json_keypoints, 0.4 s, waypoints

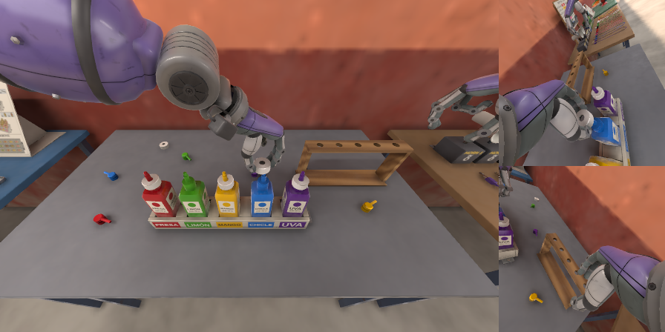R 489 -441 288, 0 0 -100, 87 49 -1, 46, tips 15 16 124, 24 77 125, 6 77 125, -10 40 66. L 438 -27 232, 0 0 -100, -50 87 0, 31, tips 15 -24 124, 24 -70 125, 7 -71 125, -10 -43 56. Base. Head 0 45. Camera 177 0 486, 71 0 -71, 0 -100 0
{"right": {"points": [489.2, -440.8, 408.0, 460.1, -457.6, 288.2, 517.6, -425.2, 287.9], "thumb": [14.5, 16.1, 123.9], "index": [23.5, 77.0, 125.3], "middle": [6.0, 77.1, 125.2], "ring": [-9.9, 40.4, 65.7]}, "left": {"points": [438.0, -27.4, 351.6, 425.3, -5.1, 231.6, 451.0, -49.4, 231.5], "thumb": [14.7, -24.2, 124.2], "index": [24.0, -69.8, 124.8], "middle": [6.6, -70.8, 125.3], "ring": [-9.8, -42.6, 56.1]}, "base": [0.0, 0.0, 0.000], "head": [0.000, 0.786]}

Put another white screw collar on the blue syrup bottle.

{"right": {"points": [489.2, -441.1, 407.9, 460.1, -457.8, 288.0, 517.5, -425.5, 287.7], "thumb": [14.1, 15.8, 123.9], "ring": [-9.9, 40.2, 65.5]}, "left": {"points": [433.4, -33.6, 326.2, 424.6, -17.7, 206.2, 442.8, -49.0, 206.2], "thumb": [15.8, -36.1, 121.7], "index": [22.9, -65.7, 124.8], "middle": [5.7, -63.7, 123.3], "ring": [-9.8, -42.2, 56.2]}, "base": [-0.1, 0.2, 0.000]}
